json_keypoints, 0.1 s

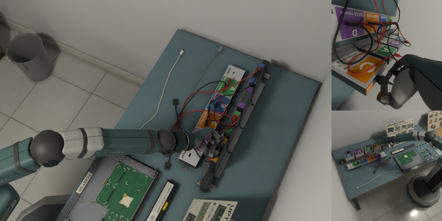R 584 -641 170, -3 -84 -55, 100 2 -10, 9, tips 18 30 107, 18 63 109, 6 45 63. Base. Camera 120 -762 1431, 37 26 -89, 45 -89 -7
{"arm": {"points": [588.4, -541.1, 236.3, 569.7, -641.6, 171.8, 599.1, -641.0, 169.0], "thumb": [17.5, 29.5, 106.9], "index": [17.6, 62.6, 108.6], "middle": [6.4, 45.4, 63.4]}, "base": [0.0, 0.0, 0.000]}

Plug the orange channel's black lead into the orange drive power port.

{"arm": {"points": [590.0, -540.7, 235.7, 576.0, -641.2, 170.8, 595.9, -640.7, 168.9], "thumb": [17.7, 34.0, 104.9], "index": [18.6, 56.4, 105.8], "middle": [6.4, 45.3, 63.5]}, "base": [0.1, 0.0, 0.000]}
